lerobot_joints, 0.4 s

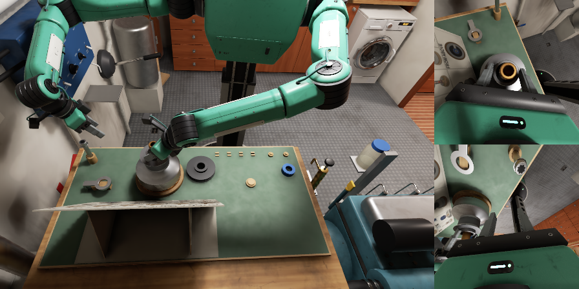R joints 61 79 -72 97 -75 91 -116, 457 -485 1095, -28 31 -91, -74 -67 0, 48. L joints 85 -7 -109 71 -57 43 -51, 506 -283 1071, -24 -57 -78, -92 38 1, 58. Torso joints 832. Base. Camera 980 -78 1685, -65 0 -76, -7 100 6
{"right_j1.pos": 61.0, "right_j2.pos": 78.7, "right_j3.pos": -71.6, "right_j4.pos": 96.9, "right_j5.pos": -74.6, "right_j6.pos": 91.3, "right_j7.pos": -116.1, "right_grip.pos": 44, "left_j1.pos": 85.4, "left_j2.pos": -7.5, "left_j3.pos": -108.6, "left_j4.pos": 70.6, "left_j5.pos": -57.5, "left_j6.pos": 42.5, "left_j7.pos": -51.3, "left_grip.pos": 53, "t1.pos": 831.9, "forward.pos": 0.0, "left.pos": 0.0, "turn_left.pos": 0.0}

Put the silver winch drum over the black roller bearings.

{"right_j1.pos": 61.0, "right_j2.pos": 78.6, "right_j3.pos": -71.6, "right_j4.pos": 96.9, "right_j5.pos": -74.6, "right_j6.pos": 91.4, "right_j7.pos": -116.1, "right_grip.pos": 44, "left_j1.pos": 85.6, "left_j2.pos": -7.7, "left_j3.pos": -108.9, "left_j4.pos": 70.6, "left_j5.pos": -57.7, "left_j6.pos": 42.5, "left_j7.pos": -51.0, "left_grip.pos": 66, "t1.pos": 831.9, "forward.pos": 0.0, "left.pos": 0.0, "turn_left.pos": 0.0}
